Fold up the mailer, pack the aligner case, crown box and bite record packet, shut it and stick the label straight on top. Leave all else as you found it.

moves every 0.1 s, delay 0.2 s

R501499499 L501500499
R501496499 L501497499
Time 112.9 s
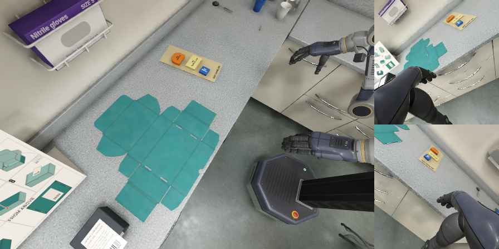C566 R643639386500600500412500547096t515488623i521606624m504606625r487607622l472604602e702645341 L605628287500600500588500453096t515512623i521394624m504394625r487393622l472396602e684622292

R500490499e500491500 L500490499e499491500
R500485499e501485499 L500485499e500485500
R501486499e501485499 L501486498e501485499
R501493498e501492499 L501493498
Re500498500
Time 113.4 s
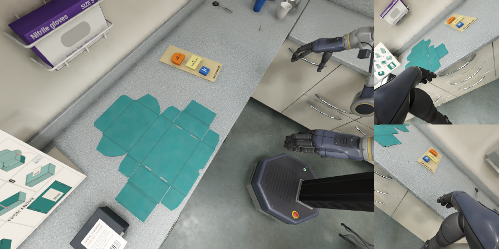C566 R643634386500600500412500547096t515488623i521606624m504606625r487607622l472604602e702640341 L605623287500600500588500453096t515512623i521394624m504394625r487393622l472396602e684617292

hold
hold
hold
hold
B502503500
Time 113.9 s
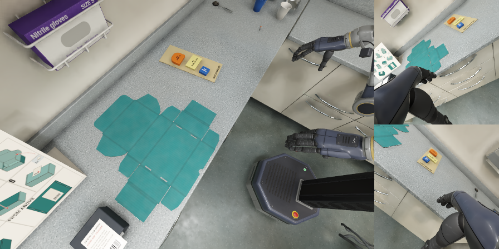C566 R643633386500600500412500547096t515488623i521606624m504606625r487607622l472604602e702640341 L605623287500600500588500453096t515512623i521394624m504394625r487393622l472396602e684616292

R501499499 B507508499
B513515497
B519521496
B525528495
B530534494
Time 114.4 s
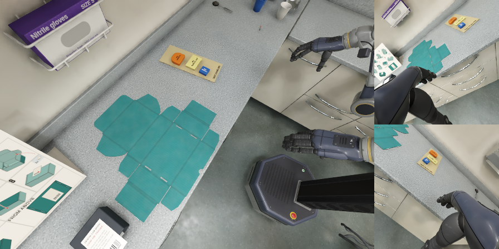C566 R637633384500600500412500548096t515488623i521606624m504606625r487607622l472604602e696640338 L598623285500600500588500452096t515512623i521394624m504394625r487393622l472396602e676616290

B534538493
B538542493
B541546492
B543549492
B545550491
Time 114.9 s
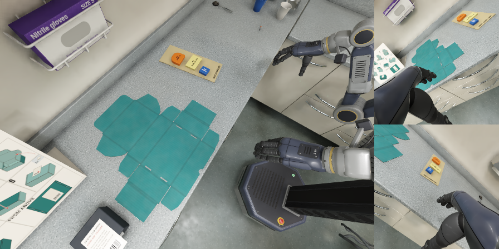C566 R613633376500600500413500550096t515488623i521606624m504606625r487607622l472604602e670640329 L571623278500600500587500450096t515512623i521394624m504394625r487393622l472396602e650616281

B546551491
B546552491
L501499499 B545551491
B543549492
B541547492
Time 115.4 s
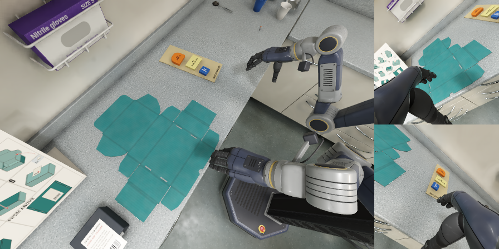C566 R581633367500600500415500553096t515488623i521606624m504606625r487607622l472604602e637640318 L536623270500600500585500447096t515512623i521394624m504394625r487393622l472396602e615616271

B538543492
B534539493
B530534495
B526529495
B520522496
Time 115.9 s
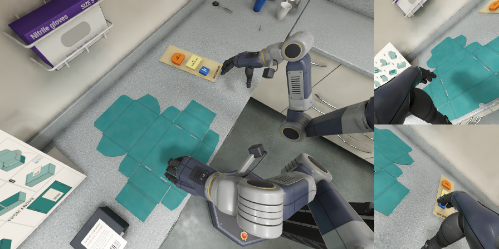C566 R553633359500600500417500555096t515488623i521606624m504606625r487607622l472604602e610640310 L505623264500600500583500445096t515512623i521394624m504394625r487393622l472396602e587616263

B514516497
B508509498
hold
hold
hold
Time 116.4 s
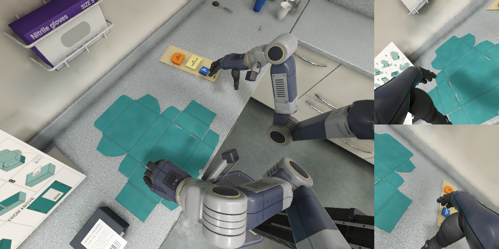C566 R546633358500600500417500556096t515488623i521606624m504606625r487607622l472604602e601640307 L497623263500600500583500444096t515512623i521394624m504394625r487393622l472396602e577616261

hold
hold
hold
hold
hold
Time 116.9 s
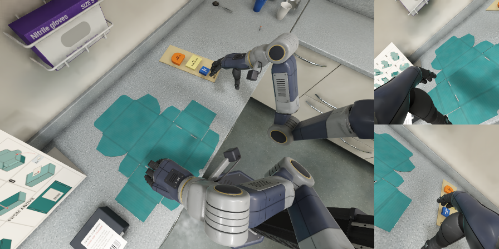C566 R546633358500600500417500556096t515488623i521606624m504606625r487607622l472604602e601640307 L498623264500600500583500444096t515512623i521394624m504394625r487393622l472396602e577616261

hold
Lm500503500
Li498500500m500520498r500513502l500503502
Li496500500m500547483r500540494l502524507
Li495500500m502556459r502561468l506556494
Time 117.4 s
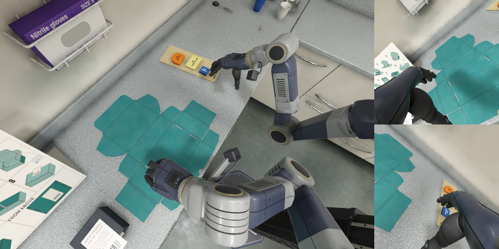C566 R547633358500600500417500556096t515488623i521606624m504606625r487607622l472604602e601640307 L498623264500600500583500444096t515512623i521394624m504400625r487396622l472396603e577616261

Lm502540454r503552450l507561465
Li498500500m502516466r502525453l505539454
Lr501505474l502511464
Ll500500488
Ll501500497
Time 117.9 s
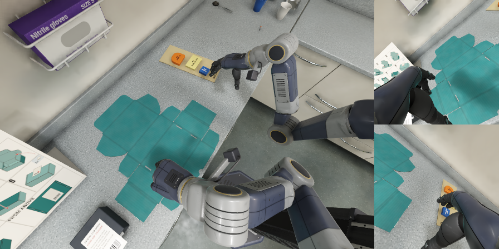C566 R546633358500600500417500556096t515488623i521606624m504606625r487607622l472604602e601640307 L498623264500600500583500444072t515512623i516395624m506456575r490460568l479462563e577616261

Rm500497500 Lr500500498l501500498
Ri498500500m500480498r500487501l500497502
Ri496500500m501453483r500460494l502476507
Ri495500500m502444459r502439468l506444494
Rm502460454r503448451l507439465 Ll500499499
Ri498500500m501484466r502475452l505461454
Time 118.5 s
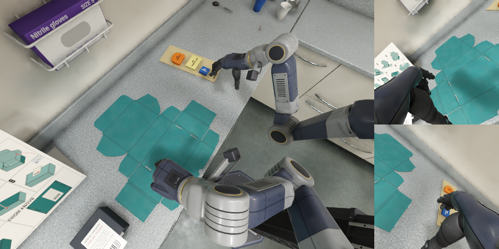C566 R546633358500600500417500556086t515488623i518605624m505571617r487579620l473590608e601640307 L498623264500600500583500444072t515512623i516395624m506456574r490460566l479462561e577616261

Rr501495473l502489464
Rl500500488
Rl501500497
Rl501500498 L500499499
L497497501501500501500
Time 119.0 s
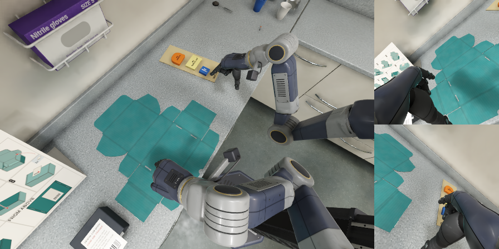C566 R546633358500600500417500556072t515488623i516605624m506544575r490540567l479538563e601640307 L498623264500600500583500444072t515512623i516395624m506456574r490460566l479461560e577616261

L493493504502500503500e493501500
L490488507503501504500e488503500
Rl500501499 L486484509504502505500e484502501
L482480511505502507500e481502501
L480477514506502508500e477504499
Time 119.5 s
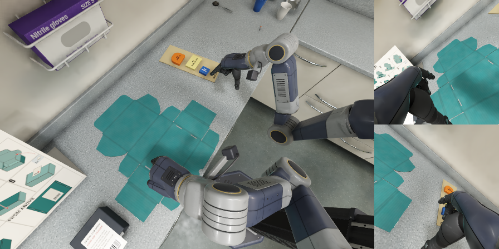C566 R547633358500600500417500556072t515488623i516605624m506544574r490540566l479538561e601640307 L494619266496600503582505443072t515512623i516395624m506456574r490460566l479461560e572617261

L479474515506502509500e474505498
L478472516506503510500e471504496
L478470517505504510500e468504494
L478471517504505510500e465505491
L479473517504505510500e463505488
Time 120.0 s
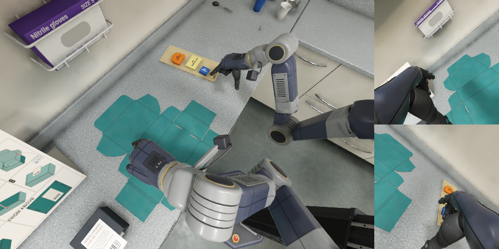C566 R546633358500600500417500556072t515488623i516605624m506544574r490540566l479539560e601640307 L481605275480597513577524441072t515512623i516394624m506456574r490460566l479461560e558618260

L481477516503505509500e463506484
L483482515501506507500e462505481
L484488515499507506500e463504478
L485497513497507504500e464505474
L486506510496506502500e466505470
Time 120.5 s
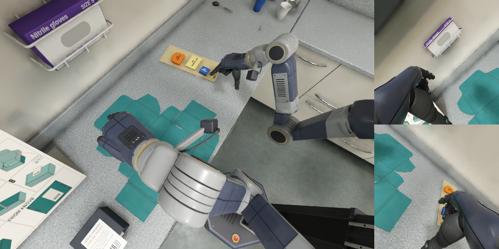C566 R546633358500600500417500556072t515488623i516605624m506544574r490540566l479539560e601640307 L469593285466592518565536434072t515512623i516394624m506456574r490460566l479461560e537621250

L487515507495505500500e469505468
L487522503494504497500e471504466
L488530498493504495500e474503465
L488536493492503493500e478503464
L489541489492501491500e481502464
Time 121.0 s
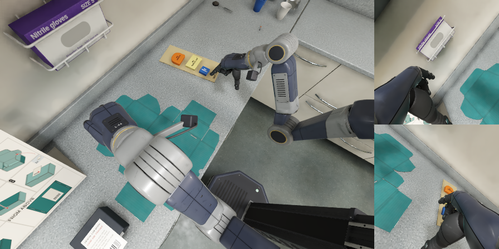C566 R546633358500600500417500556072t515488623i516605624m506544574r490540566l479539560e601640307 L461600289468594511559528424072t515512623i516394624m506456574r490460566l479461560e521623232

L490544484493499490500e485502464
L492546480493498489500e488502465
L494545477493497488500e491500467
L496543475493497488500e493500470
L498540475494496489500e496500473
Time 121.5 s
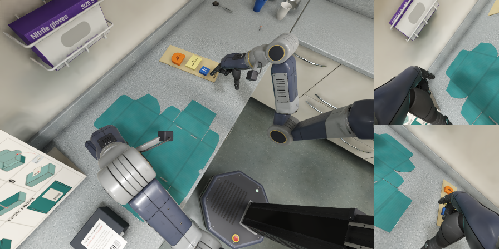C566 R546633358500600500417500556072t515488623i516605624m506544574r490540566l479539560e601640307 L457624280487599496562505422072t515512623i516394624m506456574r490460566l479461560e514624212

L500536476495496490500e497500476
L501531478496496491500e498499479
L502526480497496492500e499500483
L502520483497497493500e499499487
L502514487498498495500e499499491
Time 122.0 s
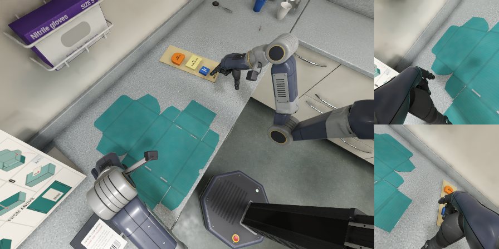C566 R546633358500600500417500556072t515488623i516605624m506544574r490540566l479539560e601640307 L457646266509599487567484428072t515512623i516394624m506456574r490460566l479461560e514624199

L501508493499498498500e500499495
L501503497
hold
hold
hold
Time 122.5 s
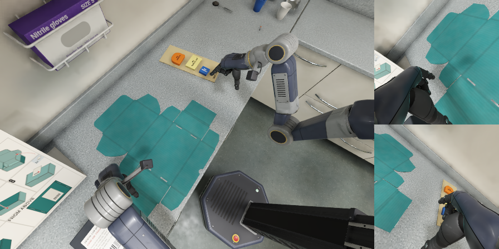C566 R546633358500600500417500556072t515488623i516605624m506544574r490540566l479539560e601640307 L458651262514598485568480430072t515512623i516394624m506456574r490460566l479461560e514624196

hold
L502499499
hold
L502499499
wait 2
L501499500
R499499499
R493499498500498500500
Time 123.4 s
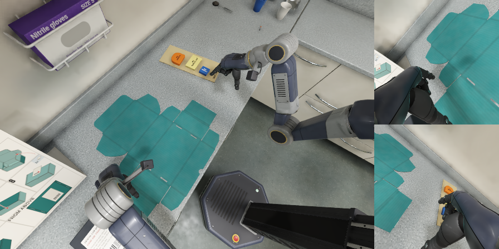C566 R546633358500600500417500556072t515488623i516605624m506544574r490540566l479539560e601640307 L458650262514598485568480430072t515512623i516394624m506456574r490460566l479461560e514624196

R483500495499496501500e497497507
R473500491498494501500e497496511
R466501488498493500500e496494514
R462503485498492500500e495492516
R460506483497492499500e495491518
